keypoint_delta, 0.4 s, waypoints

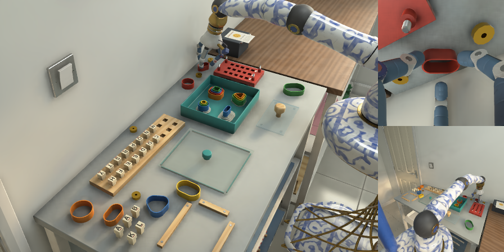R 79 827 1423, -20 98 9, -98 -19 -10, 46, tips 0 -31 147, 27 15 146, -26 16 147. Base. Camera 864, 1 64 77, 100 -2 0

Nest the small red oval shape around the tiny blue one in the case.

R500517500504500500495498500t500500500i500500500m500500500 B500500500
